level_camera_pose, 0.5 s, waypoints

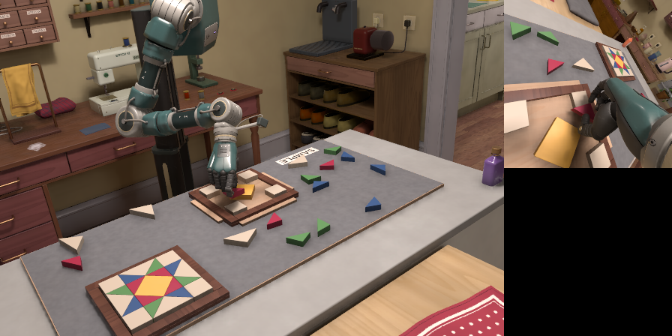R -108 604 1140, 0 100 0, -13 0 -99, 15, tips 17 25 106, 17 67 108, 6 44 69, -10 41 62, -22 40 56. Base. Camera 664, -4 42 90, 100 9 0
R473651535500600500487500401015t500500500i500500500m500500500r500500500l500500500 B500500500

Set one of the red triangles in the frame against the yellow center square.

R478654538500600501484501401013t500501500i500497499
